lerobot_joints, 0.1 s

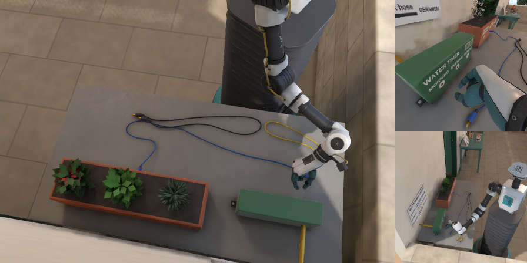R joints 19 9 67 -40 -92 145, 454 -457 863, 38 -40 -84, -72 -69 0, 4, tips 15 34 124, 16 61 125, 7 44 70, -10 41 61, -21 40 55. Torso joints 429. Base. Camera 351 -862 2075, -26 24 -93, 75 66 -4
{"j1.pos": 19.0, "j2.pos": 8.8, "j3.pos": 67.3, "j4.pos": -39.6, "j5.pos": -92.4, "j6.pos": 144.7, "grip.pos": 4, "thumb_x.pos": 15.3, "thumb_y.pos": 33.8, "thumb_z.pos": 123.9, "index_x.pos": 16.0, "index_y.pos": 60.7, "index_z.pos": 125.2, "middle_x.pos": 6.6, "middle_y.pos": 44.4, "middle_z.pos": 70.4, "ring_x.pos": -9.7, "ring_y.pos": 41.3, "ring_z.pos": 60.7, "little_x.pos": -21.4, "little_y.pos": 39.7, "little_z.pos": 55.1, "t1.pos": 429.3, "forward.pos": 0.0, "left.pos": 0.0, "turn_left.pos": 0.0}

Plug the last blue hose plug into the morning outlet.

{"j1.pos": 11.1, "j2.pos": 9.5, "j3.pos": 78.5, "j4.pos": -39.2, "j5.pos": -87.8, "j6.pos": 137.1, "grip.pos": 15, "thumb_x.pos": 14.6, "thumb_y.pos": 26.0, "thumb_z.pos": 123.9, "index_x.pos": 14.8, "index_y.pos": 67.7, "index_z.pos": 126.0, "middle_x.pos": 6.6, "middle_y.pos": 43.2, "middle_z.pos": 73.7, "ring_x.pos": -9.7, "ring_y.pos": 41.3, "ring_z.pos": 62.7, "little_x.pos": -21.2, "little_y.pos": 38.9, "little_z.pos": 58.5, "t1.pos": 429.3, "forward.pos": 0.0, "left.pos": 0.0, "turn_left.pos": 0.0}
